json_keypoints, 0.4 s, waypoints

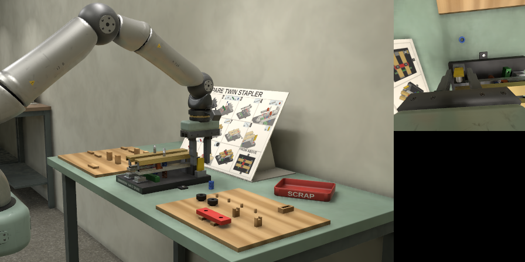R 663 38 70, 0 0 -100, -100 0 0, 37. Base. Camera -118 -1070 373, 56 81 -16, 82 -57 0
{"arm": {"points": [662.9, 38.2, 189.9, 691.0, 38.1, 69.8, 634.1, 38.0, 70.0]}, "base": [0.0, 0.0, 0.000]}

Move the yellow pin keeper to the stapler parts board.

{"arm": {"points": [662.6, 38.3, 189.8, 672.5, 38.1, 69.8, 652.5, 38.1, 69.8]}}
